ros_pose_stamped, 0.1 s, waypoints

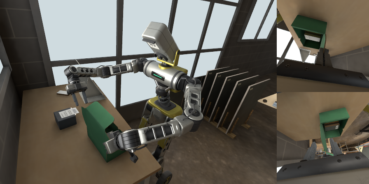R 569 -178 218, 3 69 -72, -100 1 -4, 45. L 580 165 182, -1 -68 -73, 100 -2 0, 2. Base. Camera 837 588 736, -61 -63 -48, -75 65 8
right_pose: {position: {x: 0.5687, y: -0.1784, z: 0.2183}, orientation: {x: -0.660, y: 0.652, z: 0.248, w: 0.277}}
right_gripper: {position: 0.0448}
left_pose: {position: {x: 0.5805, y: 0.1646, z: 0.1817}, orientation: {x: 0.663, y: 0.653, z: -0.262, w: 0.256}}
left_gripper: {position: 0.0021}
base: {forward: 0.0000, left: 0.0000, turn_left: 0.000}

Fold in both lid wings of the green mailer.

right_pose: {position: {x: 0.5749, y: -0.1519, z: 0.1804}, orientation: {x: -0.654, y: 0.662, z: 0.255, w: 0.260}}
left_pose: {position: {x: 0.5804, y: 0.1648, z: 0.1817}, orientation: {x: 0.666, y: 0.650, z: -0.263, w: 0.254}}
left_gripper: {position: 0.0000}
base: {forward: 0.0001, left: 0.0001, turn_left: 0.001}
